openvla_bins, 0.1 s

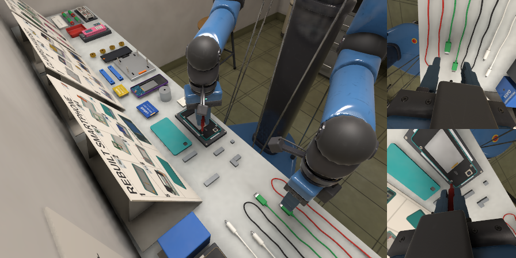R 27 -29 674, 2 62 78, 99 -13 7, 13. L 234 156 513, 2 62 78, -78 49 -37, 43. Base. Camera 605, -2 -63 -78

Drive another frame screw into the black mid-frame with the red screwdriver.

128 126 126 128 131 132 0 128 128 128 128 128 128 117 128 128 128
